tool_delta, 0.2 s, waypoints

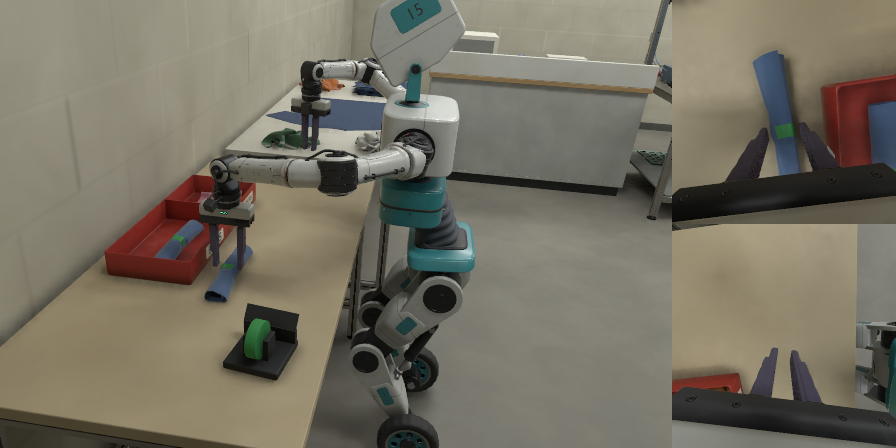R -63 592 1927, 0 100 0, 91 0 -40, 22. L -245 727 1308, -1 100 0, -99 0 16, 55. Base. Camera 770, 2 42 91, 100 -5 0

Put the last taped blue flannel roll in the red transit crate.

R500500500 L500499512500500500500 B500500500
